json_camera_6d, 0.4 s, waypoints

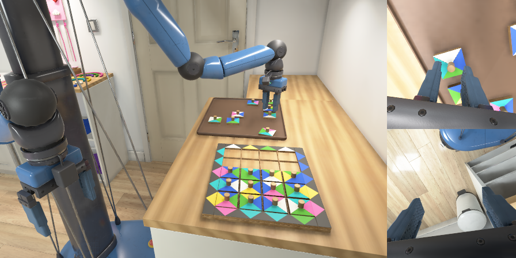R -248 158 493, 5 90 44, 48 -41 77, 94. L 313 -89 1016, 4 89 44, -72 -28 64, 33. Base. Camera 430, -5 -90 -44
{"right": {"position": [-0.248, 0.158, 0.493], "rotation": [-0.873, -0.174, 0.455, 0.485, -0.407, 0.774], "gripper": 0.094}, "left": {"position": [0.313, -0.089, 1.016], "rotation": [-0.695, 0.348, -0.629, -0.718, -0.281, 0.637], "gripper": 0.033}, "base": [0.000, 0.000, 0.000]}

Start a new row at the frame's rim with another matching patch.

{"right": {"position": [-0.248, 0.158, 0.493], "rotation": [-0.873, -0.174, 0.455, 0.485, -0.407, 0.774], "gripper": 0.094}, "left": {"position": [0.314, -0.071, 1.025], "rotation": [-0.695, 0.348, -0.629, -0.718, -0.281, 0.637], "gripper": 0.033}, "base": [0.000, 0.000, 0.000]}
